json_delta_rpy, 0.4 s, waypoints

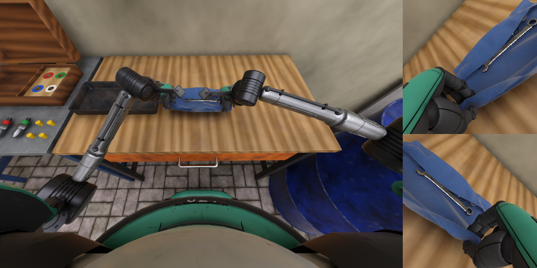R 459 -88 865, -2 0 -100, 100 8 -2, 0, tips 14 46 121, 19 59 125, 4 58 124, -13 53 122, -28 56 109. L 474 125 863, -3 0 -100, -98 17 3, 0, tips 15 -47 121, 23 -58 125, 5 -57 124, -12 -54 122, -28 -56 109. Base. Head 0 54. Camera 121 0 1284, 48 0 -88, 0 -100 0

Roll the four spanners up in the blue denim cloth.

{"right": {"position": {"x": 23.4, "y": -3.1, "z": 23.8}, "rotation": {"roll": -0.5, "pitch": 2.2, "yaw": 0.9}, "thumb": {"thumb_x": 5.0, "thumb_y": 23.7, "thumb_z": -12.9}, "index": {"index_x": 0.8, "index_y": -18.3, "index_z": -7.9}, "middle": {"middle_x": 0.4, "middle_y": -6.8, "middle_z": -2.9}, "ring": {"ring_x": 0.0, "ring_y": -0.2, "ring_z": 0.0}, "little": {"little_x": 0.1, "little_y": 0.0, "little_z": 0.0}}, "left": {"position": {"x": 19.7, "y": -1.9, "z": 19.6}, "rotation": {"roll": 0.5, "pitch": 2.2, "yaw": 0.9}, "thumb": {"thumb_x": 3.3, "thumb_y": -21.4, "thumb_z": -12.0}, "index": {"index_x": -2.9, "index_y": 17.1, "index_z": -7.1}, "middle": {"middle_x": 0.3, "middle_y": 6.1, "middle_z": -3.0}, "ring": {"ring_x": 0.0, "ring_y": 0.2, "ring_z": 0.0}, "little": {"little_x": 0.2, "little_y": -0.6, "little_z": 0.0}}, "base": {"forward": 0.1, "left": -0.1, "turn_left": 0.0}}
